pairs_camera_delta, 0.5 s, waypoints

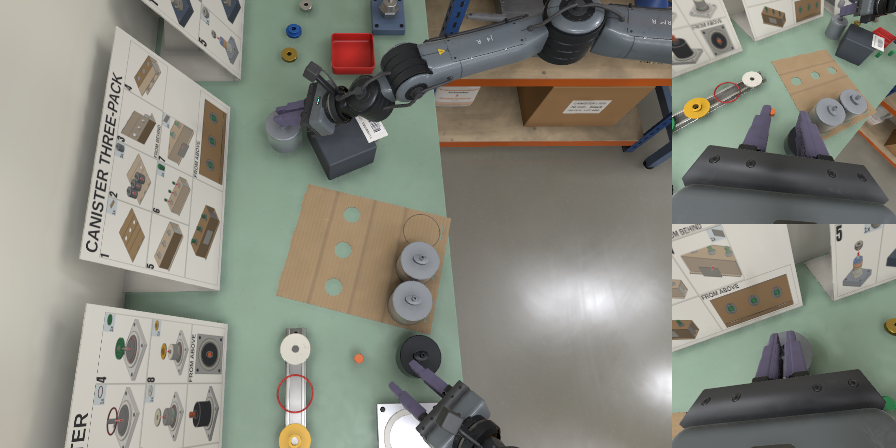R -109 -221 980, -83 2 56, 19 -93 32, 10. L 114 248 757, -57 -36 74, 72 -65 24, 37. Base. Camera 954, 3 -32 -95

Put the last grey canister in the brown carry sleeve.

R: position x=+1 y=-11 z=-32 grip=-10 | L: position x=+0 y=+0 z=+1 rotation rx=+0.0 ry=-0.1 rz=-0.5 grip=-1 | base forward=+0 left=+0 turn_left=+0.0
